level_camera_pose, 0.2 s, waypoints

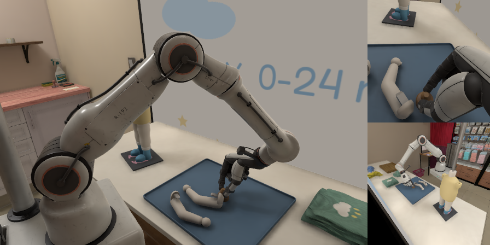R 118 570 738, -41 91 -10, -23 0 97, 6, tips 21 47 176, 23 85 178, 9 62 99, -14 57 88, -30 57 79. Base. Camera 618, -2 37 93, 100 6 0
R529643434459591490477500597006t500500500i500500500m500500500r500500500l500500500 B500500500

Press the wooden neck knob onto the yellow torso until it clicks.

R529641434459591490477500597000t501512497i502489496m500500496r500501496l500501497
